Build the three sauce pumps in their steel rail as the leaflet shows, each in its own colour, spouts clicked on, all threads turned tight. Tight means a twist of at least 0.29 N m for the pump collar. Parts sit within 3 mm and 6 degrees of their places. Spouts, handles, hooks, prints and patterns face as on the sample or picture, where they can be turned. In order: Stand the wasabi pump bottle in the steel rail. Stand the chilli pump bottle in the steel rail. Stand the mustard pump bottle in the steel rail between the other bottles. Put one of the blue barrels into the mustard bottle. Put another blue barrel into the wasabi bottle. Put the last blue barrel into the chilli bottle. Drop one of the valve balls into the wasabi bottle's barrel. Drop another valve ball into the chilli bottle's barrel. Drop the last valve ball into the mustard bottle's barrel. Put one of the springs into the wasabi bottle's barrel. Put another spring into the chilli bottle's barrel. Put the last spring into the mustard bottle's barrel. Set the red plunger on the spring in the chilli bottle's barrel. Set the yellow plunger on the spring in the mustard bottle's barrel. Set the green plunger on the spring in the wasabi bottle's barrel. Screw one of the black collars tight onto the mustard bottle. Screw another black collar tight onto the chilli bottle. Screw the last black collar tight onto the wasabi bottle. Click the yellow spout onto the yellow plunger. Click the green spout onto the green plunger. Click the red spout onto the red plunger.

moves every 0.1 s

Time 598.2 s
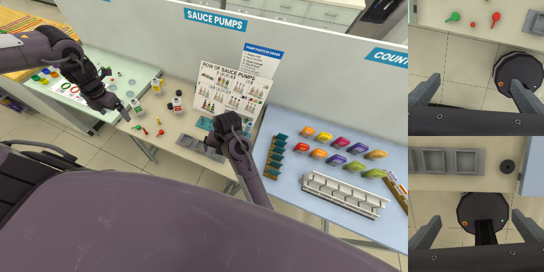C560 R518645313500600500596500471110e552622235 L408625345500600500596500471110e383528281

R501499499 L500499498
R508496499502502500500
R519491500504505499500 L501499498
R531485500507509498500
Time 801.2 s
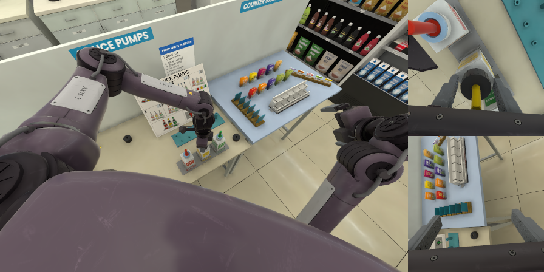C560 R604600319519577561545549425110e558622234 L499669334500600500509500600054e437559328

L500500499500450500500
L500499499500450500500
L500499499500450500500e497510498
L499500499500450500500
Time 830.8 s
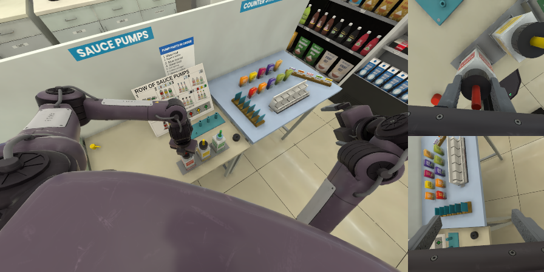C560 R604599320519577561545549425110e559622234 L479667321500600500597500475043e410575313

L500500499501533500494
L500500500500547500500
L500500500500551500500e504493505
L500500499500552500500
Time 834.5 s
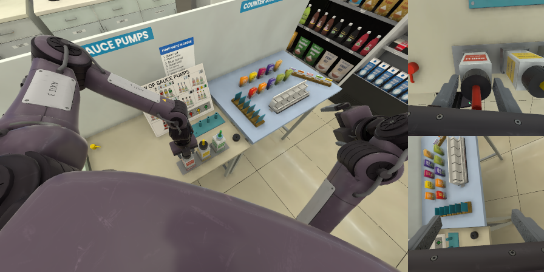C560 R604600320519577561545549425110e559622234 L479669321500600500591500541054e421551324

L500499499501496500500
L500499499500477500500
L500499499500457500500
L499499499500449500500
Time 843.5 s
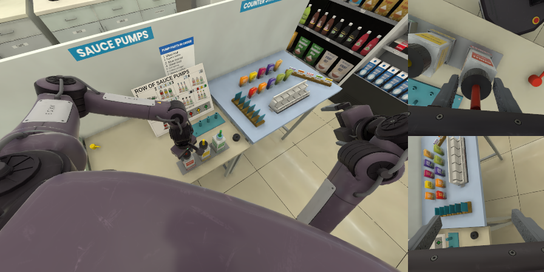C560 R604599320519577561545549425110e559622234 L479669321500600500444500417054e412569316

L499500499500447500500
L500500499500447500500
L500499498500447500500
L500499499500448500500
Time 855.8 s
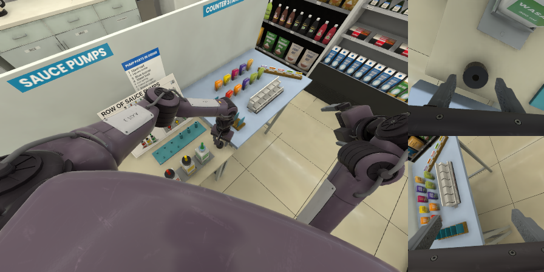C560 R604599319519577561545549425110e559622234 L523691350500600500411500546061e469581319

L500517499
L499516498
L499511499
L499505499
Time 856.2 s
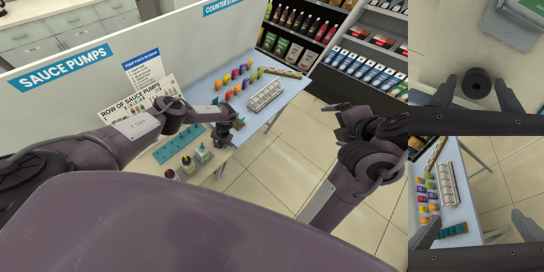C560 R604599319519577561545549425110e559622234 L523698350500600500411500546061e474585315

hold
hold
L498499498500500499477
hold
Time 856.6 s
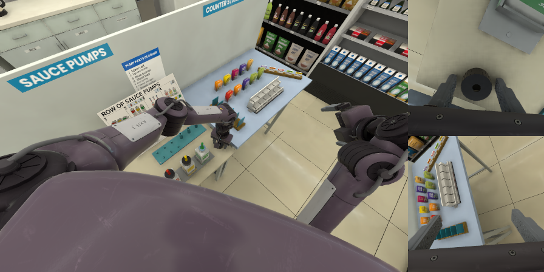C560 R604599319519577561545549425110e559622234 L523699350500600500411500546061e474585315

hold
hold
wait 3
L499498499500500500494
hold
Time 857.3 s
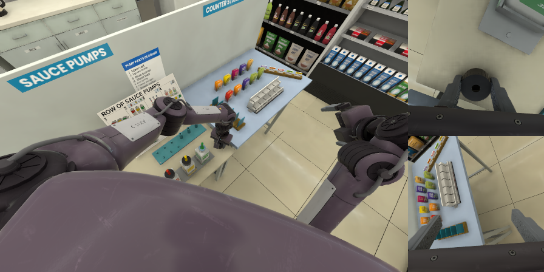C560 R604599319519577561545549425110e559622234 L523699350500600500411500546043e474585315

L499499499
hold
hold
hold
hold
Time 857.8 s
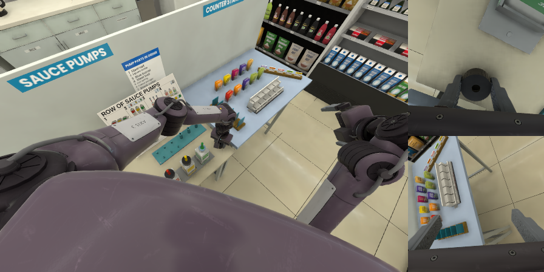C560 R604599319519577561545549425110e559622234 L523699350500600500411500546043e474585315

L498488499500498500500
L498476498500496500500
L498467499500490500500
L497462498500485500500
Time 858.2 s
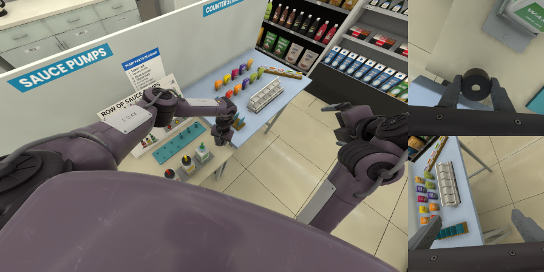C560 R604599319519577562545549425110e559622234 L523690350500600500408500538043e467581320

L496459497500483500500
L496458496500483500500
L495458495500483500500
L493459494499482500500e485484508
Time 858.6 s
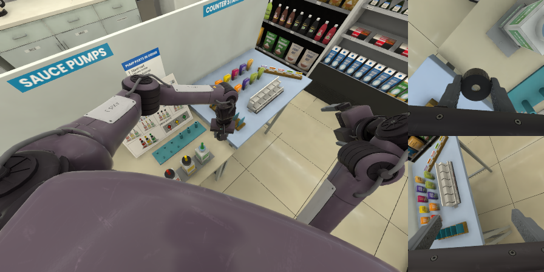C560 R604599319519577562545549425110e559622234 L521669348501600501400501510043e457574324

L490460493499482500500e485482508
L488462490499482500500e485477508
L483465486500482500500e480475507
L478469482500482501500e477474505
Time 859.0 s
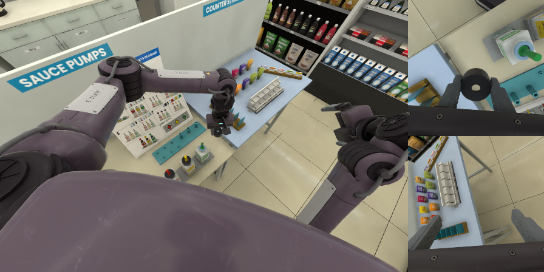C560 R604599319519577562545549425110e559622234 L517655344501600501401501485043e448564328

L472478478499482501500e474475503
L469486476499483500500e473477501
L469492476499483500500e472483498
L472495477500484500500e476484497
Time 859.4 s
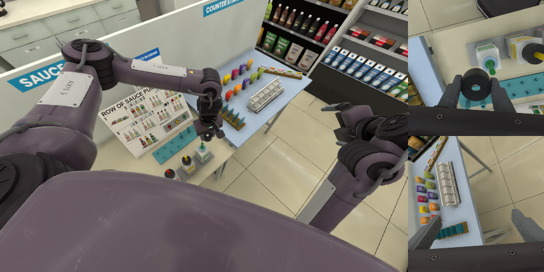C560 R604599319519577562545549425110e559623234 L503648333500600500410500456043e435554328

L478500482500488500500e486485498
L486505488499491500500
L494503494
hold
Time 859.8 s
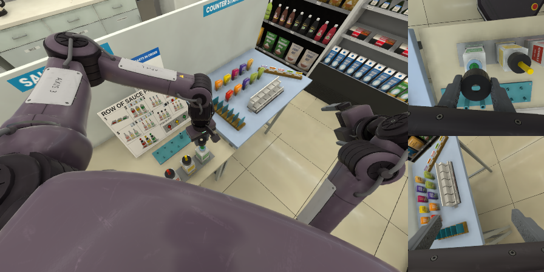C560 R604599320519577561545549425110e559622235 L497648329500600500415500447043e430551327

L500500499
hold
hold
hold
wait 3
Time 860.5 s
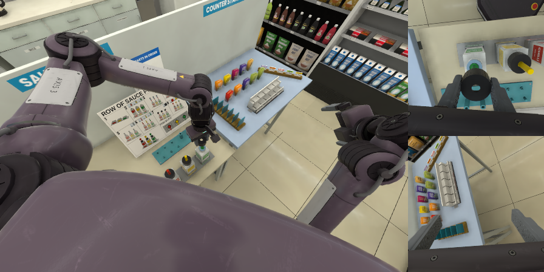C560 R604599320519577561545549425110e559622234 L497648329500600500415500447043e430551327

L502504499
L503509500
L502512500
L500512500
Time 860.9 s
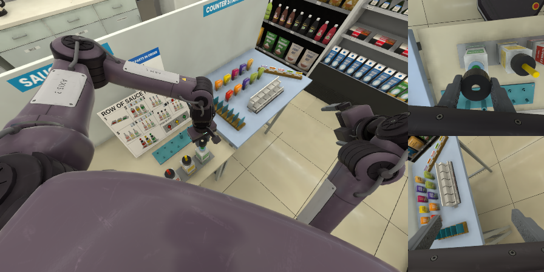C560 R604599320519577561545549425110e559622234 L498652329500600500415500447043e431553327

L500513499
L500515499501500500500
L500516499
L499517499
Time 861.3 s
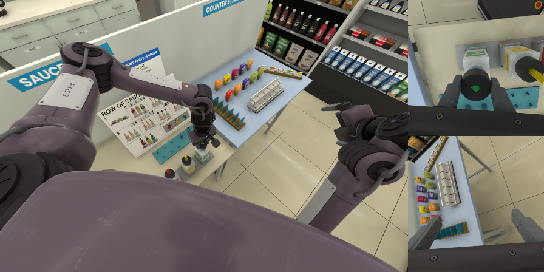C560 R604599320519577561545549425110e559622234 L499659329500600500415500447043e433556327

L499516498
L499513498
L500511499
L500509499
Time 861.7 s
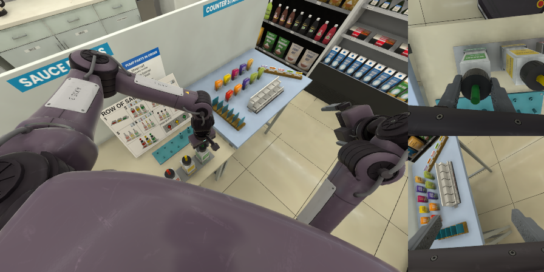C560 R604599320519577561545549425110e559622234 L498665329500600500415500447043e434560327

L499505499
hold
hold
hold
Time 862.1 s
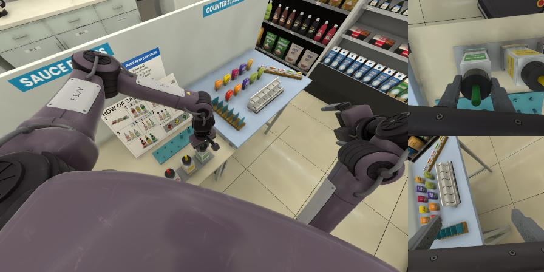C560 R604599320519577562545549425110e559622235 L498666330499600501415500447043e434560328

L499502499
L499500499
L499499499
hold
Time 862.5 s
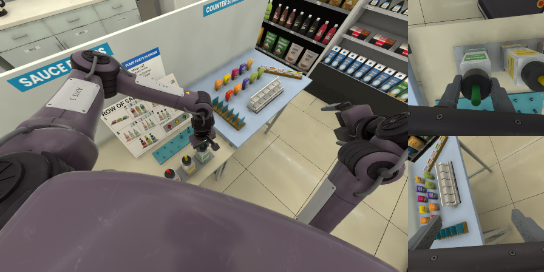C560 R604599320519577561545549425110e559622235 L498665329500600500415500447043e434560327

L499502499
L499504498
L499505498
hold
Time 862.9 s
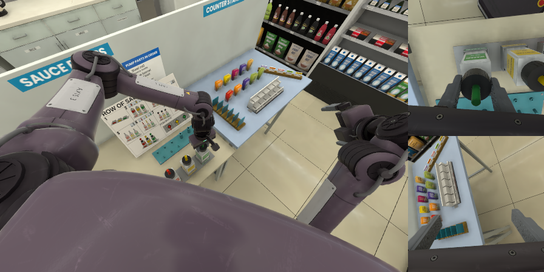C560 R604599320519577562545549425110e559622235 L498666330500600501415500447043e434560328

hold
L499502499
L499499499e499498500
Le500498500
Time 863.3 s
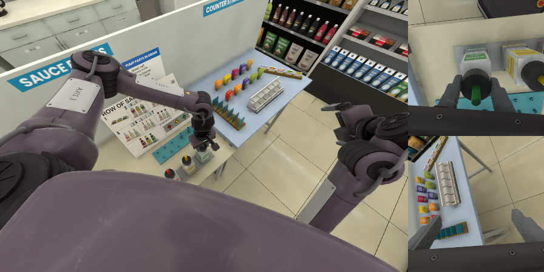C560 R604599320519577561545549425110e559622235 L498666329500600500415500447043e434560327

L499500498
L499502498
L500503498
L500502499
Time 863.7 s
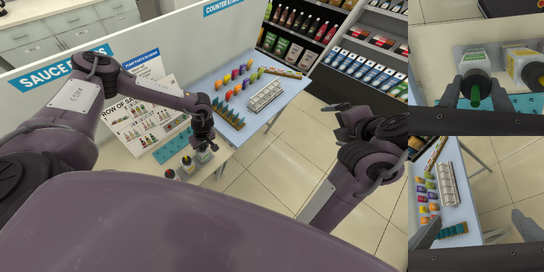C560 R604599320519577561545549425110e559622234 L498667329500600500415500447043e434561327

hold
L500500499
hold
hold
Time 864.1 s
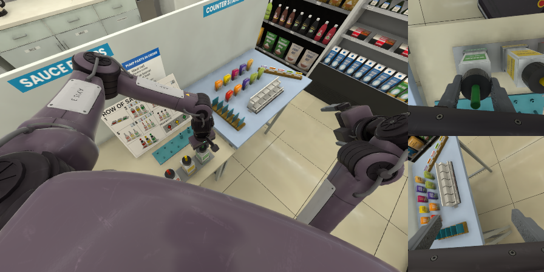C560 R604599320519577561545549425110e559622234 L498667329500600500415500447043e434561327

hold
L499499499500521500500
L499499499500542500500e508489503
L500499499500548500500
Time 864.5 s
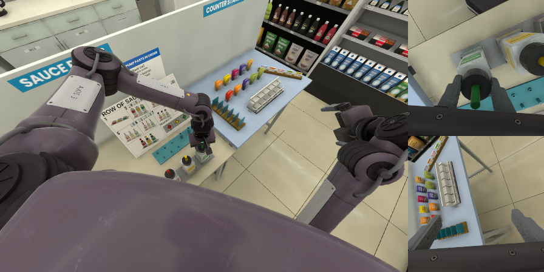C560 R604599320519577561545549425110e559622234 L498667329500600500401500485043e435558327

L500499499500548500500
L500499499500549500500
L499499499500549500500e509487502
Re501500502 L499499499501549500500e505493501
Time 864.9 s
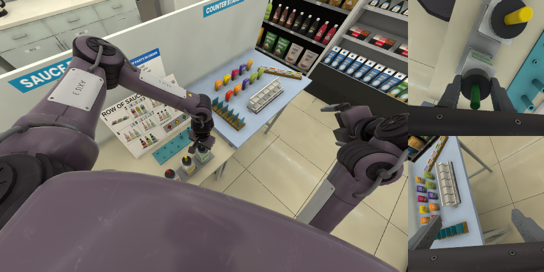C560 R604600319519577561545549425110e559623234 L498668329500600500418500557043e439554328

L500499499501549500500
L500499500500549500500e501502500
L500499500500549500500e498501500
L499500500500549499500e498503499
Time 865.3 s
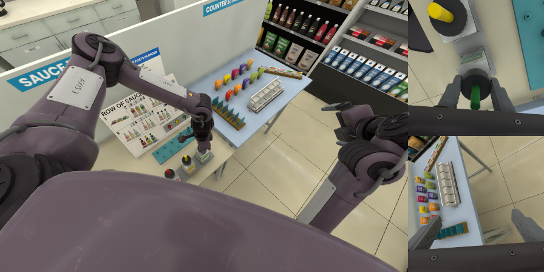C560 R604599320519577561545549425110e559622234 L498667329499600500479500598043e439552329

Re500498501 L500499500500549499500
L500499500500549499500e501501500
L500499499501550500500
L500499499501549500500e501500500
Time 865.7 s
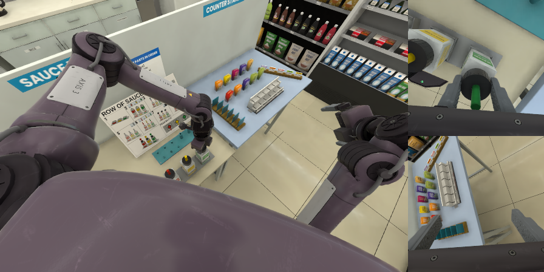C560 R604599320519577561545549425110e559622234 L498667329500600500552500585043e439552329

L500499500500549500500
L500499500500549500500
L501499499500546499500
L501499499500528499500
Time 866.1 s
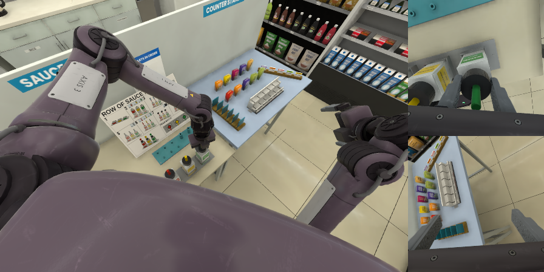C560 R604600320519577561545549425110e559622234 L498668330500600500594500533043e442549329

L500499499500510500500
hold
hold
L500499499500499499511
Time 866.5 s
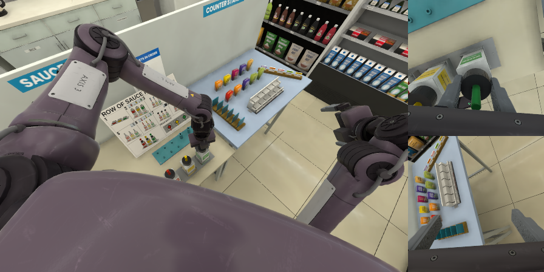C560 R604600319519577561545549425110e559622234 L498668330500600500596500529043e442548329

hold
hold
hold
hold
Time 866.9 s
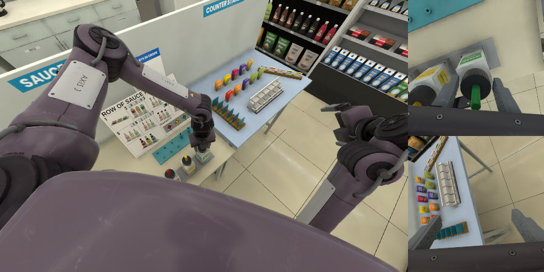C560 R604600319519577561545549425110e559622234 L498668330500600500595500530053e442548329

hold
L499500499500496500500
L499500499500478500500
L499500499500457500500
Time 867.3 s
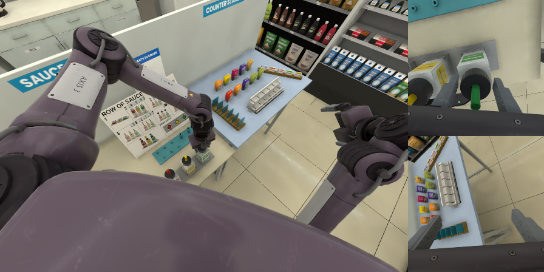C560 R604600320519577561545549425110e559622234 L498668330500600500590500544054e441550329

L499499499500448500500
L499499499500447500500
L499500499500447500500
L500500499501447500500
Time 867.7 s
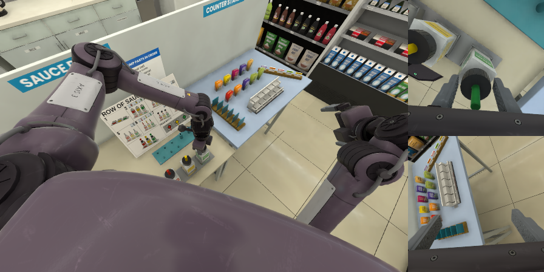C560 R604600320519577561545549425110e559622234 L498668329500600500521500598054e436556328

L500499499500446500500
L500499499500446500500
L499500499500447500500e497510498
L500500499500447500500
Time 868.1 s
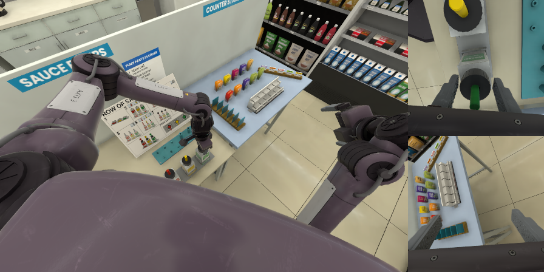C560 R604599320519577561545549425110e559622234 L498667330500600500443500582054e433561327

L500499499500447500500
L499499499500447500500
L499499499500446500500
L500499499500446500500
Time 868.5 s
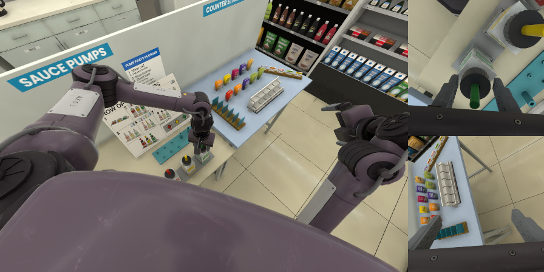C560 R604599320519577561545549425110e559622234 L498667330500600500401500513054e431567325

L500500499500447500500
L500500499500447500500e500508497
L500499499500446500500
L500499499500447500500
